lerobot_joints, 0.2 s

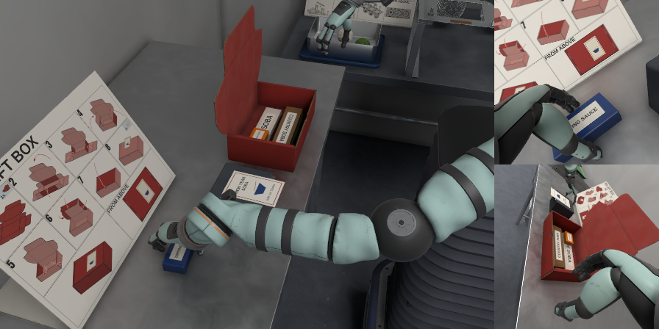R joints 39 71 -24 118 105 -77 18, 458 -236 973, 0 1 -100, 64 77 0, 49, tips 13 9 105, 17 70 105, 3 70 105. L joints 51 47 -33 49 86 -53 18, 660 376 818, 1 -24 -97, -100 -5 0, 66, tips 12 0 105, 18 -78 106, 3 -78 105. Torso joints 245. Base. Camera 363 893 1556, 21 -71 -67, -96 -28 -1
{"right_j1.pos": 38.8, "right_j2.pos": 71.2, "right_j3.pos": -24.0, "right_j4.pos": 118.0, "right_j5.pos": 104.8, "right_j6.pos": -77.1, "right_j7.pos": 18.3, "right_grip.pos": 61, "right_thumb_x.pos": 12.8, "right_thumb_y.pos": 8.9, "right_thumb_z.pos": 104.6, "right_index_x.pos": 17.5, "right_index_y.pos": 70.2, "right_index_z.pos": 105.2, "right_middle_x.pos": 3.4, "right_middle_y.pos": 70.4, "right_middle_z.pos": 105.5, "left_j1.pos": 51.4, "left_j2.pos": 47.0, "left_j3.pos": -33.1, "left_j4.pos": 49.4, "left_j5.pos": 85.6, "left_j6.pos": -52.5, "left_j7.pos": 18.3, "left_grip.pos": 82, "left_thumb_x.pos": 12.2, "left_thumb_y.pos": 0.0, "left_thumb_z.pos": 104.7, "left_index_x.pos": 18.2, "left_index_y.pos": -78.3, "left_index_z.pos": 105.6, "left_middle_x.pos": 3.2, "left_middle_y.pos": -78.5, "left_middle_z.pos": 105.0, "t1.pos": 245.2, "forward.pos": 0.0, "left.pos": 0.0, "turn_left.pos": 0.0}

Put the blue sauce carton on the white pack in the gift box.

{"right_j1.pos": 38.8, "right_j2.pos": 71.2, "right_j3.pos": -24.0, "right_j4.pos": 118.0, "right_j5.pos": 104.8, "right_j6.pos": -77.1, "right_j7.pos": 18.3, "right_grip.pos": 60, "right_thumb_x.pos": 12.7, "right_thumb_y.pos": 9.2, "right_thumb_z.pos": 104.6, "right_index_x.pos": 17.4, "right_index_y.pos": 70.6, "right_index_z.pos": 105.2, "right_middle_x.pos": 3.4, "right_middle_y.pos": 70.5, "right_middle_z.pos": 105.5, "left_j1.pos": 51.4, "left_j2.pos": 47.0, "left_j3.pos": -33.1, "left_j4.pos": 49.4, "left_j5.pos": 85.6, "left_j6.pos": -52.5, "left_j7.pos": 18.3, "left_grip.pos": 74, "left_thumb_x.pos": 13.2, "left_thumb_y.pos": -4.0, "left_thumb_z.pos": 104.7, "left_index_x.pos": 18.2, "left_index_y.pos": -74.3, "left_index_z.pos": 105.6, "left_middle_x.pos": 3.2, "left_middle_y.pos": -73.5, "left_middle_z.pos": 105.0, "t1.pos": 245.2, "forward.pos": 0.1, "left.pos": -0.1, "turn_left.pos": 0.0}
